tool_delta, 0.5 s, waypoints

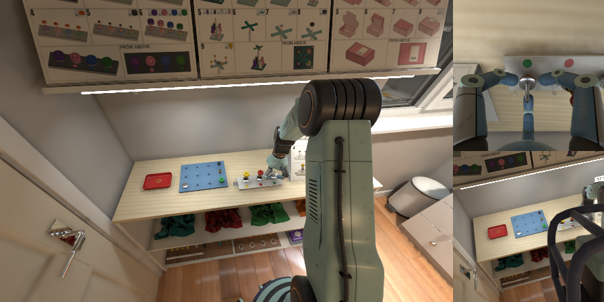R 233 633 515, 0 100 0, -92 0 38, 37, tips 0 -26 132, 23 13 132, -23 13 133. Base. Head -25 42. Camera 666, 0 67 74, 100 0 0

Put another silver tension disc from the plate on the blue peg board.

R499501503500500500501t500500500i500501500m500500500 B500500500
